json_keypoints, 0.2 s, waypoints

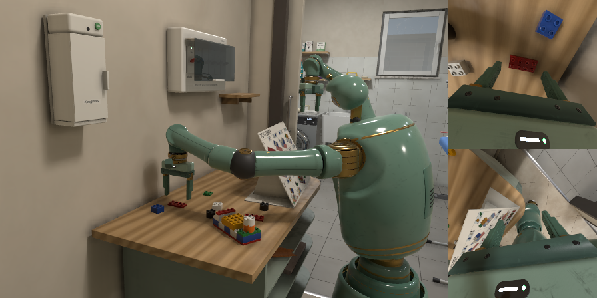R 431 -273 1143, 0 0 -100, -49 -87 0, 77. L 647 434 864, 0 1 -100, 99 13 0, 84. Base. Camera -151 1340 1276, 54 -82 -20, -83 -56 2
{"right": {"points": [431.2, -272.7, 1263.0, 454.6, -230.5, 1142.8, 406.6, -315.2, 1143.1]}, "left": {"points": [646.4, 433.3, 984.1, 698.0, 440.4, 864.3, 595.3, 427.3, 864.0]}, "base": [0.0, 0.0, 0.000]}

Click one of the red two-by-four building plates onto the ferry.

{"right": {"points": [431.3, -272.6, 1262.9, 454.7, -230.4, 1142.7, 406.8, -315.1, 1143.1]}, "left": {"points": [647.5, 433.8, 969.4, 699.1, 440.9, 849.6, 596.4, 427.9, 849.3]}}
